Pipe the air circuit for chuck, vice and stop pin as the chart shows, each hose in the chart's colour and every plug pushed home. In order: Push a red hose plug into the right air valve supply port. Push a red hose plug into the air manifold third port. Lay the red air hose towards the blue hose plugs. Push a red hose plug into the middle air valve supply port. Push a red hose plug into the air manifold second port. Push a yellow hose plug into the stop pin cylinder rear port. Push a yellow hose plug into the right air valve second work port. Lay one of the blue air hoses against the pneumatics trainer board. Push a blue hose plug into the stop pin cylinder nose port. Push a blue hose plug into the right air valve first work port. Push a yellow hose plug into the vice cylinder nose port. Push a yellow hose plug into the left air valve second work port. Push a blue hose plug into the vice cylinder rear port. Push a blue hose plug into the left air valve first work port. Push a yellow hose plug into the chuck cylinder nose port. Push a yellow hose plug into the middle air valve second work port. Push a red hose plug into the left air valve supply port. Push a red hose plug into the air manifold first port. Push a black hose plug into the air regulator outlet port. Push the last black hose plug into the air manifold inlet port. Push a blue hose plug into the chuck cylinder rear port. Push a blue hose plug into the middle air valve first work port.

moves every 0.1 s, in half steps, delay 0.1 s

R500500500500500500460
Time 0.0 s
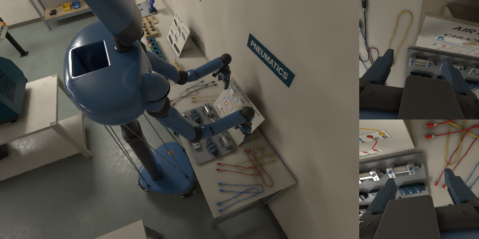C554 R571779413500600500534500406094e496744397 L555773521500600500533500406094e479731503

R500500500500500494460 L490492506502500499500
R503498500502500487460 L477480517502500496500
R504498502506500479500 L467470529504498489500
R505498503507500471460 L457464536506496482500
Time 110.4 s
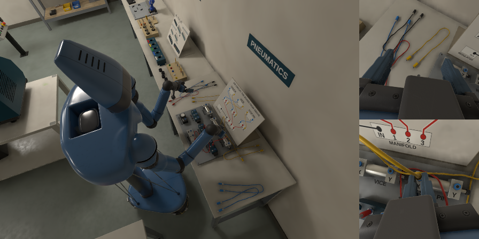C554 R549812438543582538567500426011e465796371 L489779526559564549564500423094e414801463

R499516498
R500516500
R502524499
R502526499
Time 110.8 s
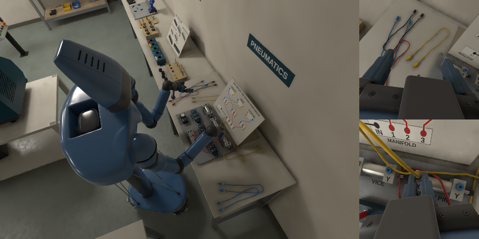C554 R548814438543581539567500426011e464796370 L489778526559564549564500423094e414800463

R502530499
hold
hold
R502520499
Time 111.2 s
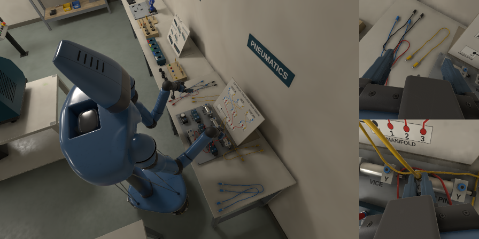C554 R548816438544581540567500426011e463796369 L489778526559564549564500423094e414801462

hold
hold
R502510499495500504515
R502502499
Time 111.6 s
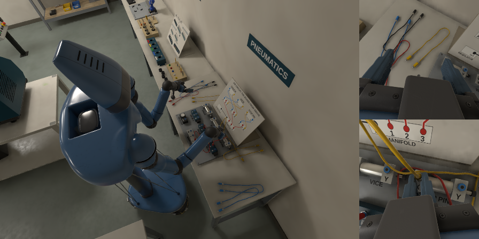C554 R548816438544581540567500426011e463796369 L489778526559564549564500423094e414801463

R502500499 L503500500
hold
hold
hold
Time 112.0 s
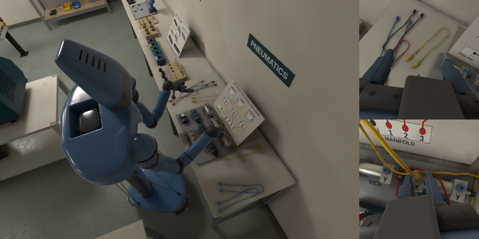C554 R549816437543582538567500426026e464796370 L490779526559564549564500423094e414801463

hold
hold
hold
hold
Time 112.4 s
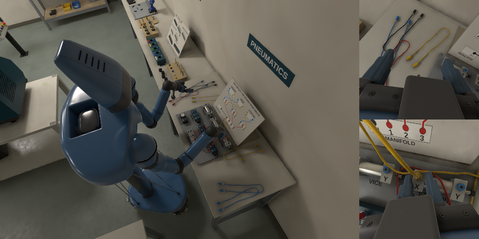C554 R549816437543582538567500426026e464796370 L489779526559564549564500423094e414801463

R492474494
R487444488497498500500
R486416480494496500500
R488398476490494498500
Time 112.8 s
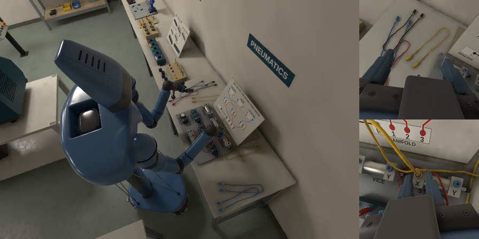C554 R547807436542582538568499427026e466795371 L489778526559564549564500423094e414801463

R502394475482490497500
R520402475472486498500
R547432481463480497500
R565466487456474498500
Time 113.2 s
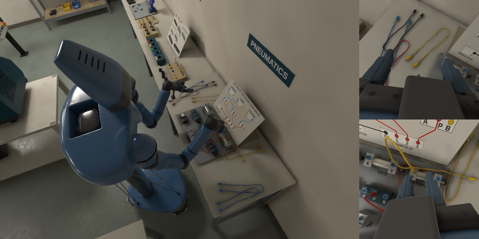C554 R549785430542586528574485434026e479787380 L489778526559564549564500423094e414801463

R572492488453472501500
R570506487453472501500
R564510482454472502500
R557508477456470507500
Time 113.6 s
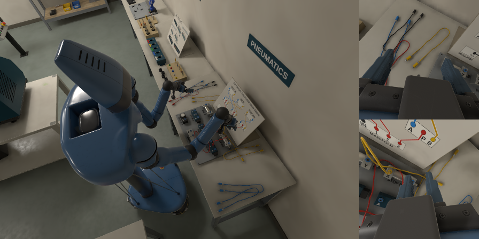C554 R565785427538592504586467461026e491775388 L489779526559564549564500423094e414801463

R549510471457470508500
R539514466457470511500
R530518461458470512500
R522522458461472515500
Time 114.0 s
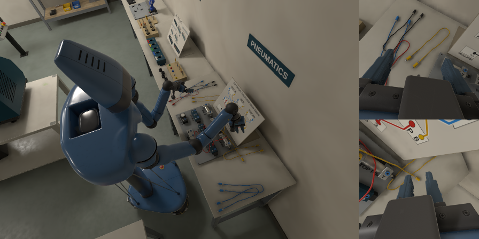C554 R575787421533593481594466493026e497767391 L489779526559564549564500423094e414801463

R511532451460472518500
R500544448460472521500
R490564443461474523500
R486580441466476521500
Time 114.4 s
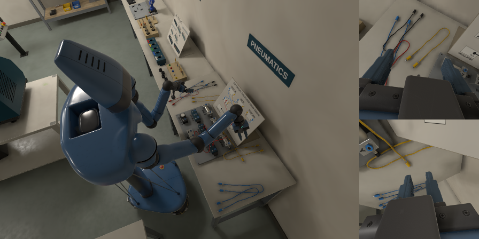C554 R577796410525588459596483523026e498767390 L489779526559564549564500423094e414801463

R488594447475482516500
R493596456484488512500
R495578470492494507500
R500552484497498503500
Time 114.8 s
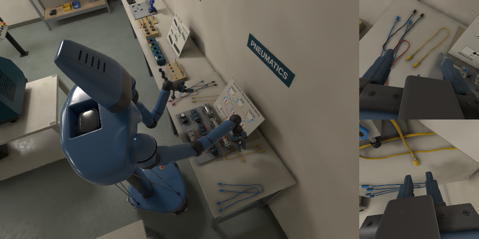C554 R575817399521582447593500536026e495772387 L489779526559564549564500423094e414801463

R500524494
hold
hold
hold
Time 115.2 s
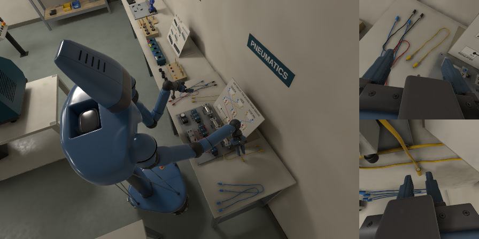C554 R575821397521582447593500536026e495772386 L489779526559564549564500423094e414801463

R506514482500496500496
R511530464500492500500
R511530464
R510524475
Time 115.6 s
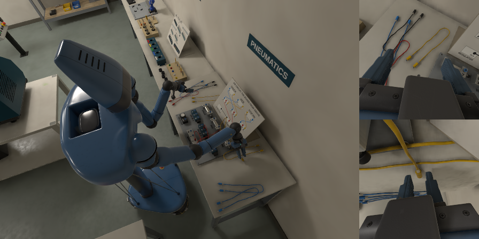C554 R577826392522582447592500540026e495775383 L489779526559564549564500423094e414801463

R505518485
R502512493
hold
R500502500
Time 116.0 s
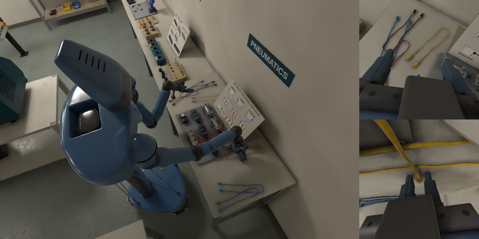C554 R578829390523582447592500540022e495775382 L489778526559564549564500423094e414801463

hold
hold
R500502500500500500478
hold
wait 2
